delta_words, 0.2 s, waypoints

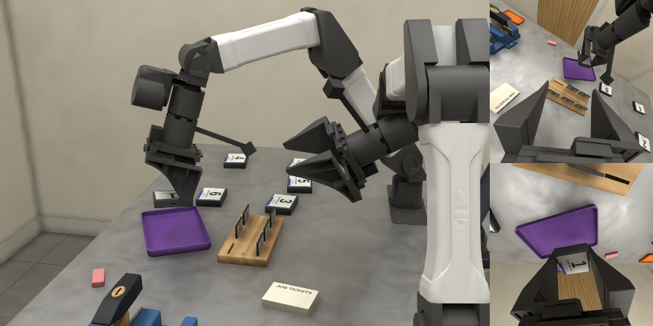R -118 427 999, -29 95 -13, 19 -7 -98, 54. L 69 325 912, -88 47 11, -1 -23 97, 75. Camera 512, -1 34 94, 100 3 0

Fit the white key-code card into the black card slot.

R left 2 down 17 away 7 tipaway 4 ccw 4 tipleft 1 close 10 L away 1 tipaway 0
